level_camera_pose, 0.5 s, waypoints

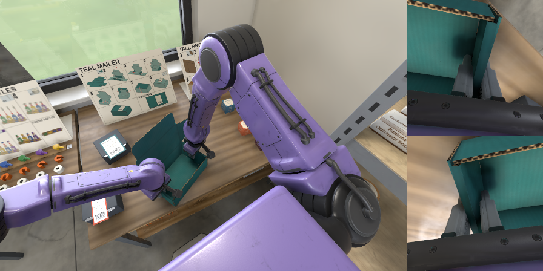R -44 694 401, -10 99 10, -58 3 -81, 20. L -173 702 225, -7 100 5, -58 0 -81, 13. Base. Head -32 54. Camera 744, 0 81 59, 100 0 0
R489674350490599510442503419020 L457675306493600505442500419013 B500500500 E500500

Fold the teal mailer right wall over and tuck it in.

R486675354466588533441507419007 L457675307493600505442500419000
